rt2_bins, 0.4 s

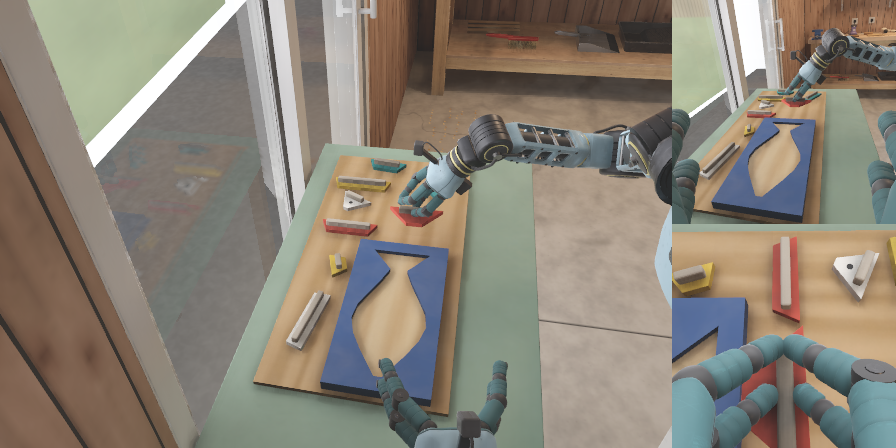R 423 -455 105, 61 -20 -77, -30 -95 1, 0, tips 19 -7 130, 19 6 130, -19 13 131, -19 -12 131. L 489 83 276, -8 -99 -7, -99 9 -8, 112, tips 19 66 131, 19 -66 131, -19 -66 131, -19 66 131. Base. Camera 612 470 866, -3 -76 -65, -100 8 -5

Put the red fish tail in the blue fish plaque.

0 150 170 116 128 128 128 255 128 128 128 128 128 128 128 128 128 128 128 128 128 128 128 128 128 128 0 128 128 128 128 128 128 128 128 128 128 128 128 128 128 128
